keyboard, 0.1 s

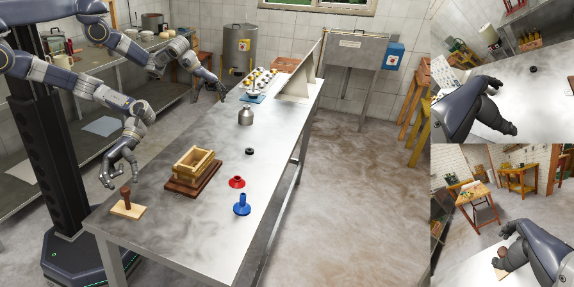R -258 554 681, 33 64 -69, -90 0 -43, 50, tips 15 14 125, 24 79 125, 6 79 125, -10 40 66, -22 39 59. L -19 498 1149, 2 100 -8, -100 1 -9, 96, tips 14 9 124, 24 -103 125, 6 -103 125, -10 -41 66, -21 -40 59. Base. Camera 669, 1 53 85, 100 -1 0

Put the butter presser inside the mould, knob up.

R> f3 L> x1
